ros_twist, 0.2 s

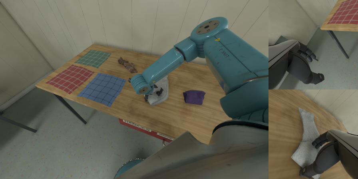R 415 -303 822, 0 -4 -100, 7 -100 4, 77, tips 15 1 125, 21 94 126, 4 92 126. L 516 380 952, 0 0 -100, -95 -30 1, 50, tips 15 -14 124, 21 -79 125, 4 -79 125. Base. Head -28 50. Camera 153 -36 1314, 57 -30 -77, -47 -88 0

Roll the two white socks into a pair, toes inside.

right_twist: {linear: {x: 0.000, y: 0.009, z: 0.001}, angular: {x: -0.02, y: 0.01, z: 0.00}}
right_gripper: {position: 0.069}
right_thumb: {thumb_x: 0.000, thumb_y: 0.009, thumb_z: 0.000}
right_index: {index_x: 0.005, index_y: -0.021, index_z: 0.000}
right_middle: {middle_x: 0.000, middle_y: -0.015, middle_z: 0.000}
left_twist: {linear: {x: 0.000, y: 0.000, z: 0.000}, angular: {x: 0.00, y: 0.00, z: 0.00}}
left_gripper: {position: 0.050}
left_thumb: {thumb_x: 0.000, thumb_y: 0.000, thumb_z: 0.000}
left_index: {index_x: 0.000, index_y: 0.000, index_z: 0.000}
left_middle: {middle_x: 0.000, middle_y: 0.000, middle_z: 0.000}
cmd_vel: {linear: {x: 0.000, y: 0.000}, angular: {z: 0.00}}
head: {pan: 0.00, tilt: 0.00}
